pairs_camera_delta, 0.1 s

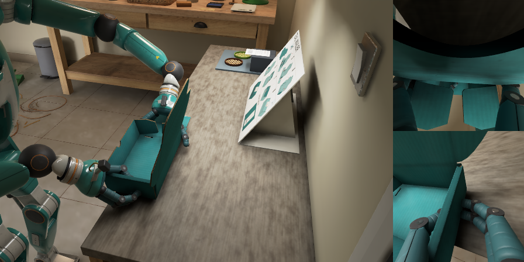R -159 150 764, 77 37 52, 3 79 -61, 5, tips 0 -12 143, 12 11 145, -12 9 143. L -114 29 926, -15 95 -27, 98 11 -16, 126, tips 0 84 140, 12 -84 141, -12 -84 141. Base. Camera 1383, 2 -82 -57

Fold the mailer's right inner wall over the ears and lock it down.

R: position x=-1 y=+24 z=+6 rotation rx=-1.5 ry=+2.3 rz=-3.2 grip=-5 thumb thumb_x=+0 thumb_y=+21 thumb_z=-11 index index_x=+0 index_y=-15 index_z=-7 middle middle_x=+0 middle_y=-13 middle_z=-4 | L: position x=+3 y=+1 z=+0 rotation rx=-0.2 ry=+0.2 rz=-0.1 thumb thumb_x=+0 thumb_y=+0 thumb_z=-1 index index_x=+0 index_y=+2 index_z=+1 middle middle_x=+0 middle_y=+4 middle_z=+2 | base forward=+0 left=+0 turn_left=+0.0
